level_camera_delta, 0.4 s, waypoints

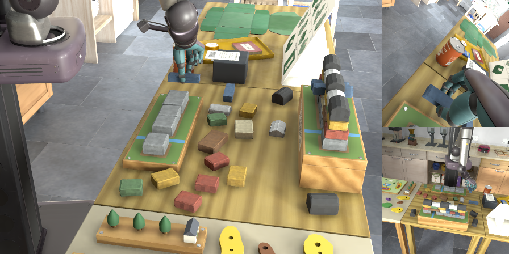R -18 560 1271, 1 100 0, 15 0 99, 20, tips 15 30 124, 24 65 125, 5 65 125, -10 41 57, -22 41 52. Base. Camera 627, 0 49 87, 100 0 0

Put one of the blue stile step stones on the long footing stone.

R481480413500502501485t504528489i498484495m500485494r500501499l500500499
